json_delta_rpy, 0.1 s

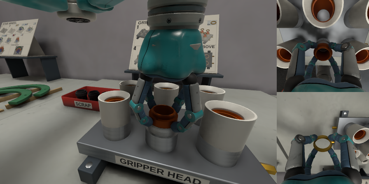R 384 -100 181, 1 0 -100, 45 89 1, 43, tips 0 -28 123, 27 0 122, 0 28 122, -29 0 122. L 312 107 117, 13 7 -99, 89 -45 9, 44, tips 0 29 123, 28 0 122, 0 -29 123, -29 0 123. Base. Head 34 21. Camera 154 52 217, 78 52 -35, 56 -83 0

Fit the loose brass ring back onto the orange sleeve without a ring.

{"right": {"grip": 0.22}, "left": {"position": {"x": -0.7, "y": -0.5, "z": 4.6}, "grip": 0.37, "thumb": {"thumb_x": 0.0, "thumb_y": 1.9, "thumb_z": 0.1}, "index": {"index_x": 2.5, "index_y": 0.0, "index_z": 0.1}, "middle": {"middle_x": 0.0, "middle_y": -1.5, "middle_z": 0.2}, "ring": {"ring_x": -1.7, "ring_y": 0.0, "ring_z": 0.2}}}
